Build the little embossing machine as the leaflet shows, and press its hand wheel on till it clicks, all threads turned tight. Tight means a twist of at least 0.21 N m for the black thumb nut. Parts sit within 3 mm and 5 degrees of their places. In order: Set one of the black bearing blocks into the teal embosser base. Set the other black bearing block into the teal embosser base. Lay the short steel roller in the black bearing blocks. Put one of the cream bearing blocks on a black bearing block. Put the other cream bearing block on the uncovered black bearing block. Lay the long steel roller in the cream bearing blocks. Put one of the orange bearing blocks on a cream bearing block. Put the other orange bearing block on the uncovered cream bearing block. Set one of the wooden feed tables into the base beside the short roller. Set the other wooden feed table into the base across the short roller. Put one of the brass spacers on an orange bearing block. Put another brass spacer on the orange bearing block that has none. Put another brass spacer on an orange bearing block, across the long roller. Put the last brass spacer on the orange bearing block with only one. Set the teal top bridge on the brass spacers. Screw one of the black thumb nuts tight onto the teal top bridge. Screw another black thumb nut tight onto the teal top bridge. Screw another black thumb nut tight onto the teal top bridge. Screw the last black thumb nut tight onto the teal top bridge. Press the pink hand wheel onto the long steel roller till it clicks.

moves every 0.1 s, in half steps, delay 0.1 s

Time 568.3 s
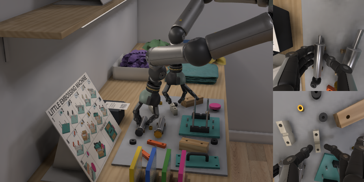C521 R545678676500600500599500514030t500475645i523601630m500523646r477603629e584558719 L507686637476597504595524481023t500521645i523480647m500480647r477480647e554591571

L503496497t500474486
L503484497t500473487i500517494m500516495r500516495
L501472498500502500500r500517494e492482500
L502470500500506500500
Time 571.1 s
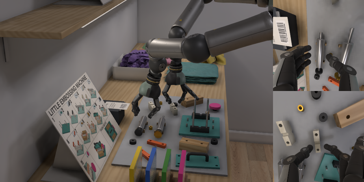C521 R545678676500600500599500514030t500475645i523601630m500523646r477603629e584558719 L507677636476597505595524479042t500530645i523471647m500471647r477471647e552587569

hold
hold
L503498497
hold
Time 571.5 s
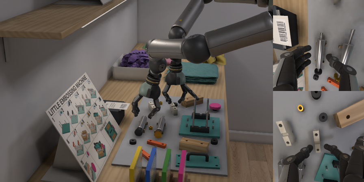C521 R545678676500600500599500514030t500475645i523601630m500523646r477603629e584558719 L507677637476597505595524481042t500530645i523471647m500471647r477471647e552587569

hold
L500506502
L499516502
L500526502500498500500
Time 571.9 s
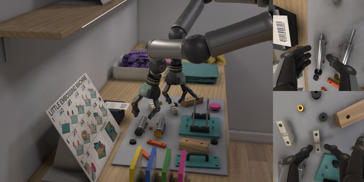C521 R545678676500600500599500514030t500475645i523601630m500523646r477603629e584558719 L507679637476597505595524481042t500531645i523471647m500471647r477471647e552588569

L502530500
L502528500
L502522500t500498500i500502500m500502500r500502500e504504509
L504514499t500495500i500505500m500506500r500506500
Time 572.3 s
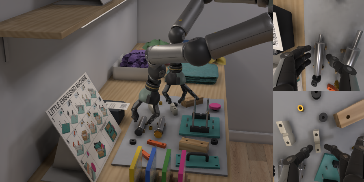C521 R545678676500600500599500514030t500475645i523601630m500523646r477603629e584558719 L506685637476597504595524481042t500531645i523471647m500471647r477471647e554590571

L502506500t500491500i500508500m500509500r500509500
L501502498t500489500i500511500m500511500r500511500
Lt500488500i500512500m500512500r500511500
Lt500498499i500500499m500501499r500501499
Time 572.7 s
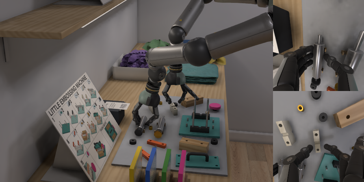C521 R545678676500600500599500514030t500475645i523601630m500523646r477603629e584558719 L506687637476597505595524481025t500522645i523479647m500479647r477479647e554591572

Lt500489495i500504498m500505497r500505497
Lt500478489i500509496m500511495r500511495
Lt500474486i500513495m500515494r500515494
Lt500481491i500510496m500511496r500511496
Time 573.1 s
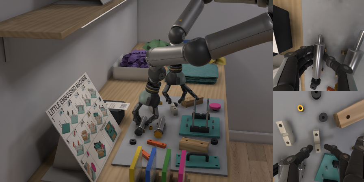C521 R545678676500600500599500514030t500475645i523601630m500523646r477603629e584558719 L506687637476597504595524481022t500520644i523480646m500480646r477480646e554591572

Lt500494498i500503499m500504499r500504499
Lt500502501i500499500m500499500r500499500
Lt500502501
Li500499500m500499500r500499500
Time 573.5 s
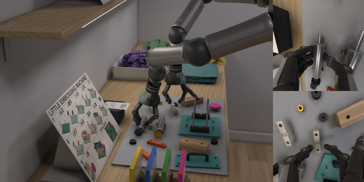C521 R545678676500600500599500514030t500475645i523601630m500523646r477603629e584558719 L506687637476597504595524481025t500522644i523479646m500479647r477479646e554591572

Lt500501500i500499500m500499500r500499500
Lt500503500i500497500m500497500r500497500
Lt500504500i500497500
Li500498500
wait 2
L502500500
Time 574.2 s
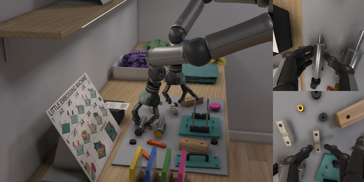C521 R545678676500600500599500514030t500475645i523601630m500523646r477603629e584558719 L506687637476597504595524481033t500526645i523476646m500475647r477475647e554591572

L502502500t500499500i500501500m500502500r500502500
Lt500495500i500505500m500505500r500505500
Lt500491500i500508500m500509500r500509500
Lt500489500i500510500m500511500r500511500
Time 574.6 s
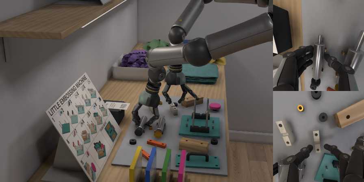C521 R545678676500600500599500514030t500475645i523601630m500523646r477603629e584558719 L506687637476597504595524481031t500525645i523477646m500477647r477477647e554591572

Lt500498499i500500499m500501499r500501499
Lt500488495i500505498m500505497r500505497
Lt500478489i500510496m500511495r500511495
Lt500473486i500513495m500514494r500514494
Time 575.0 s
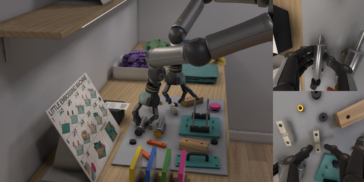C521 R545678676500600500599500514030t500475645i523601630m500523646r477603629e584558719 L506687637476597504595524481024t500522645i523480646m500480647r477480647e554591572

Lt500475487m500514495r500514495
Lt500474488i500516495m500517495r500516495
hold
hold
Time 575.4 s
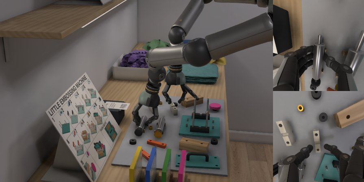C521 R545678676500600500599500514030t500475645i523601630m500523646r477603629e584558719 L506688637476597505595524481021t500519644i523480646m500480646r477480646e554591572

hold
L503486497
L503474497500502500500
L502470500498506500500
L502472500496514501500
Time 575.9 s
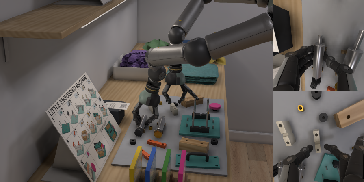C521 R545678676500600500599500514030t500475645i523601630m500523646r477603629e584558719 L506687637476597505595524481021t500520644i523481646m500481647r477481647e554590571

L504464499492528502500
L501454498488544503500
L502446500484558504500
L503440497482568504500e484450502
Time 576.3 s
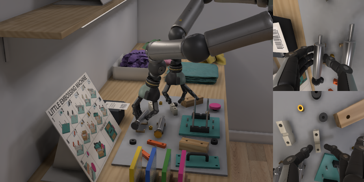C521 R545678676500600500599500514030t500475645i523601630m500523646r477603629e584558719 L506679637476597505589524460021t500520644i523481646m500481647r477481647e552586570

L506436499481572505500e485444499
L507436496481572505500e487446505
L510438498480574503500e490448502
L510440498480576503500e492452502
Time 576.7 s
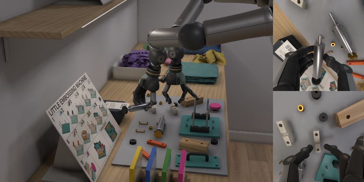C521 R545678676500600500599500514030t500475645i523601630m500523646r477603629e584558719 L507667637476597505555518419021t500520644i523481646m500481647r477481647e549575569

L512440497481576505500e493450504
L512442497481574505500e495450503
L514446499481572505500e497454505
L518448498481572505500e499452502
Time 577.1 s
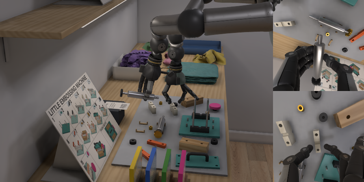C521 R545678676500600500599500514030t500475645i523601630m500523646r477603629e584558719 L509656637477597505508507401021t500520644i523481646m500481647r477481647e547564568

L520448497481574505500e498456500
L522450499481574505500e500458502
L526454498482574504500e502448501
L528454497482576504500e506434507
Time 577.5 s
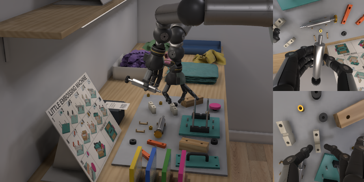C521 R545678676500600500599500514030t500475645i523601630m500523646r477603629e584558719 L513645637477597504448491415021t500520644i523481646m500481647r477481647e547554567

L528458497481574505500e508440506
L531462499481572505500e507454504
L533468498482574504500e507464503
L534470498482574502500i500514495m500516493r500517493e508464500
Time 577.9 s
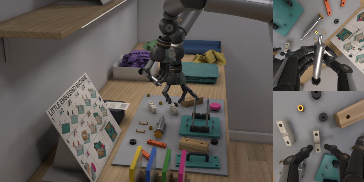C521 R545678676500600500599500514030t500475645i523601630m500523646r477603629e584558719 L518637637476597504411480459021t500520644i523481646m500481647r477480647e548542568

L538472495482574502500e509466502
L541474499482574504500e509468502
L545478498482574504500e509468502
L549482497482574502500e509470504
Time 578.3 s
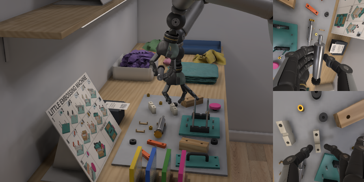C521 R545678676500600500599500514030t500475645i523601630m500523646r477603629e584558719 L525632637477597504403476509021t500520644i523481646m500481647r477481647e550534568

L553486498482574502500e510472506
L555490499482572504500
L559492498482574502500
L559496496482574502500
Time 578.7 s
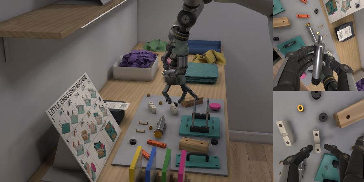C521 R545678676500600500599500514030t500475645i523601630m500523646r477603629e584558719 L535629637476597504425479563021t500520644i523481646m500481646r477481647e552527570

L554498495484574502500
L550502496482574502500
L547502499482574502500
L545504500482576502500
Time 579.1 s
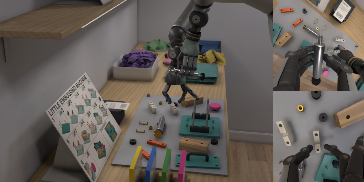C521 R545678676500600500599500514030t500475645i523601630m500523646r477603629e584558719 L548630637476597504478490597021t500520644i523481646m500481646r477481647e554523573

L541504499482574502500
L536508498482574502500
L538510495482576502500
L538514495482572502500
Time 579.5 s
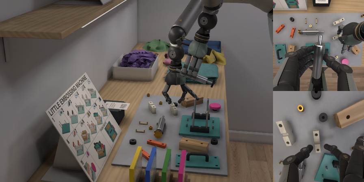C521 R545678676500600500599500514030t500475645i523601630m500523646r477603629e584558719 L557632637476597505534504594021t500520644i523481646m500481646r477481647e556521577

L543524498480574503500
L545534500480574503500
L540540497480574503500
L530544497482574502500
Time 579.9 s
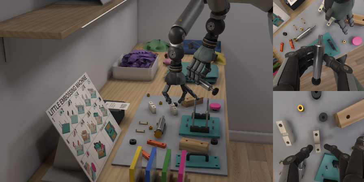C521 R545678676500600500599500514030t500475645i523601630m500523646r477603629e584558719 L565638637476597505579516559021t500520644i523481646m500481646r477481647e557522584

L522548497482574502500
L514548497482570502500
L507542496484562504500e505520530
L503534497488548503500e506516523
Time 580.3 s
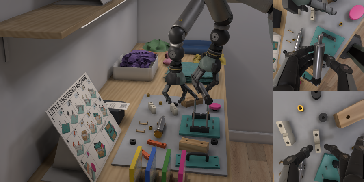C521 R545678676500600500599500514030t500475645i523601630m500523646r477603629e584558719 L570650637477597505597523507021t500520644i523481646m500481646r477481647e558528591

L503532497492528502500
L503536497496512501500
L504548499500504500500e490552511
L502562500e485572506
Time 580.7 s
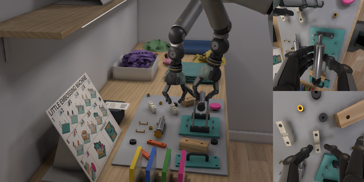C521 R546678676500600500599500514030t500475645i523601630m500523646r477603629e584558719 L570659637477597505595524482021t500520644i523481646m500481646r477481647e558533596

L502562500e480584492
L501554498e486572493
L503538497500500500500e494548499
L505522497e499526502
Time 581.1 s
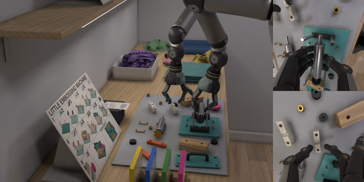C521 R545678676500600500599500514030t500475645i523601630m500523646r477603629e584558719 L570673637477597505595524482021t500520644i523481646m500481646r477481647e554549596

L503510497e501510506
L503504497e501506506
Le498504500
hold
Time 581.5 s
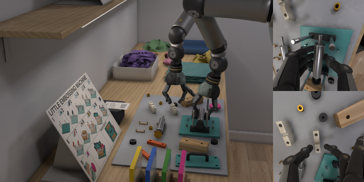C521 R546678676500600500599500514030t500475645i523601630m500523646r477603629e584558719 L570677637477597505595524482021t500520644i523481646m500481646r477481647e554553596

hold
hold
hold
L502498500496500501500
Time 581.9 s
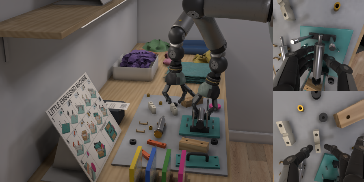C521 R545678676500600500599500514030t500475645i523601630m500523646r477603629e584558719 L570677637477597505595524482021t500520644i523481646m500481646r477481647e554553596

L502504501
L502510501496498501500
L502514500e497528497
L501512498e493530487
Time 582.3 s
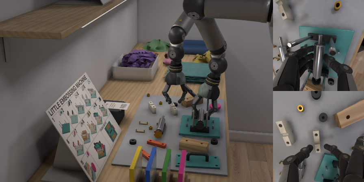C521 R545678676500600500599500514030t500475645i523601630m500523646r477603629e584558719 L570679637477597503595524482021t500520644i523481646m500481646r477481647e555555598

L501508498e493524487
L501504498e496514493
L503502497e497506497
Le500500500
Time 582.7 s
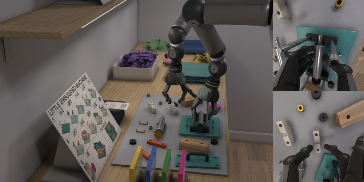C521 R545678676500600500599500514030t500475645i523601630m500523646r477603629e584559719 L570683637477597503596523482021t500520644i523481646m500481646r477481647e554561596

L502498500
hold
hold
R500504498 L501498498t500480492i500510497m500512496r500513495
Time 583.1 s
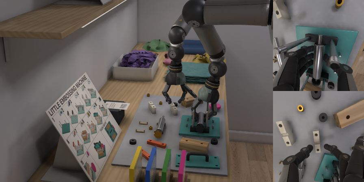C521 R545678676500600500599500514030t500475645i523601630m500523646r477603629e584558719 L570683638476597502595524482021t500520644i523481646m500481646r477481647e554561596

R498512499 Lt500493498i500504499m500504499r500504499
R498520500 Lt500501500i500499500m500499500r500499500
R498524500 L503496497
R500522498 Li500499500m500499500r500499500
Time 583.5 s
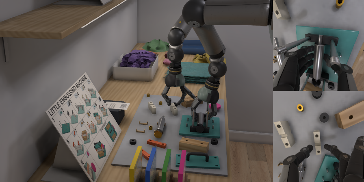C521 R545681676500600500599500514030t500475645i523601630m500523646r477603629e584560718 L570683638476597502595524482024t500522645i523481646m500481647r477480647e554561596

R501518498t500502500m500499500e499526496 Lt500500499i500499500m500499500r500499500
R501510498t500505500m500495500e502526501 Lt500502500i500497500m500497500r500497500
R502506500t500508500m500492500e502522501 L501496498t500506500i500494500m500493500r500493500
Rt500510500m500489500 L501482498t500506500i500494500
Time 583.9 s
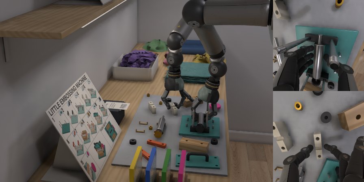C521 R545686676500600500599500514027t500477645i523601630m500522646r477603629e584565718 L570683637476597502595524482027t500523645i523478647m500478647r477478647e554561596

Rt500504499i500501499m500495498r500499501 L501466498t500504500i500496500m500496500r500496500
Rt500501500m500499500 L501442498
R503498497500498500500t500505498m500492497r500498502 L501422498
Rt500510496i500498502m500483494r500495504 L501420498
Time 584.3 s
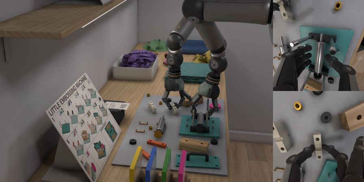C521 R544686676500600500599500514016t500482645i523601631m500516646r477603629e584566718 L570676637476597502595524482037t500528645i523473647m500473647r477473647e554556595

Rt500515494i500495504m500477490r500494505 L501430498
Ri500492506r500494505 L501450498
Rt500515494i500493506r500494505 L501468498
Ri500495503r500494505 L501484498
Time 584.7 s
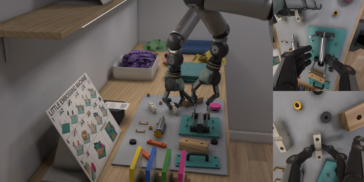C521 R545686676500600500599500515012t500484644i523595636m500514646r477597634e584566718 L570661637476597503595524482038t500528645i523473647m500473647r477473647e553544592

Ri500498501r500493505
Ri500498501
Ri500494503
Rr500497502
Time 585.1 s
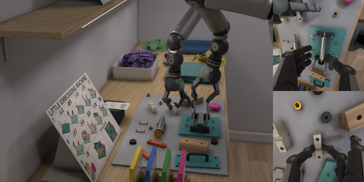C521 R545686676500600500599500515012t500484644i523589640m500514646r477590639e584566718 L570659637476597502595524482038t500528645i523473647m500473647r477473647e553543591

Ri500494503
Ri500494503 L501498498502498500500
L501492498504490499500
Ri500495502 L501484498506478499500
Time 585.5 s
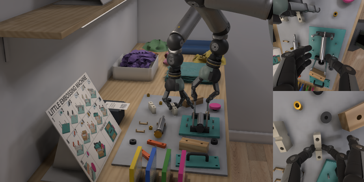C521 R545686676500600500599500515012t500484644i523582643m500514646r477587641e584566718 L570659637476597503596524483038t500528645i523473647m500473647r477473647e553543591

L501472498508462498500
L501462496512448497500
L499454494516436496500
R501496498 L496452493518428496500e495478468
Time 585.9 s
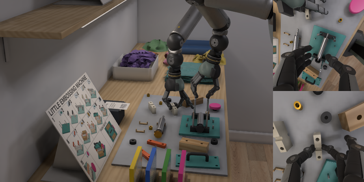C521 R545686676500600500599500515012t500484644i523578645m500514646r477587641e584566718 L570655637477597502597523505038t500528645i523473647m500473647r477473647e553541588

R501484498 L493452489516424496500e495476468
R501472498 L492452485515424494500e496474464
R502466500500494500500 L490452482517422494500e504456466
R504460499500486500500 L487456480516424496500e504458464
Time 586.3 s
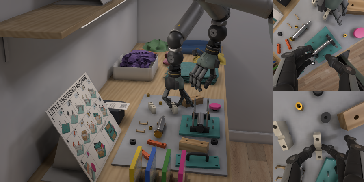C521 R544683676500600500599500515012t500484644i523577645m500514646r477587641e584564719 L568643635479598502576515563038t500528645i523473647m500473647r477473647e552536581

R505438495500472500500 L484458477516422496500e498478455
R510416489500460500500 L481460474516422496500e494488448
R520404481500450500500 L480464470513422495500e504470454
R533404474500444500500 L478470468513422495500e508466457
